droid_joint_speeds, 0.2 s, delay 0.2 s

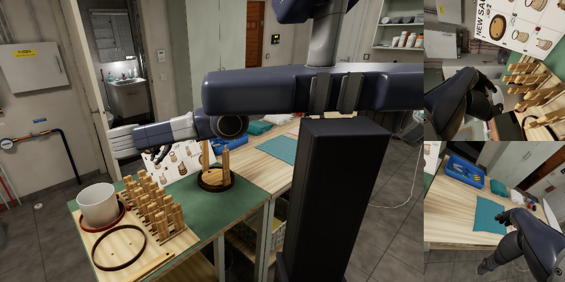R joints 54 67 -64 109 57 -87 23, 494 -195 1236, 1 -1 -100, 95 30 0, 96, tips 15 -12 123, 21 106 124, 4 106 125, -13 107 122, -28 104 102. L joints 91 78 -109 113 22 -97 56, 317 527 1131, -42 48 -77, -75 -66 0, 14, tips 15 -27 124, 15 -68 126, 7 -43 74, -10 -40 66, -22 -39 60. Torso joints 791. Base. Camera -537 236 1645, 89 4 -45, 3 -100 -4

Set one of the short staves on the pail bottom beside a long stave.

[0.01, 0.00, 0.00, 0.02, 0.00, -0.01, 0.01, 0.00, 0.000, 0.000, 0.000, 0.000, 0.000, 0.000, 0.000, 0.000, 0.000, 0.000, 0.000, 0.000, 0.000, 0.000, 0.000, 0.02, 0.00, 0.00, 0.01, 0.00, 0.00, 0.00, 0.85, 0.000, 0.000, 0.000, 0.000, 0.000, 0.000, 0.000, 0.000, 0.000, 0.000, 0.000, 0.000, 0.000, 0.000, 0.000, 0.000, -0.015, 0.010, 0.00]
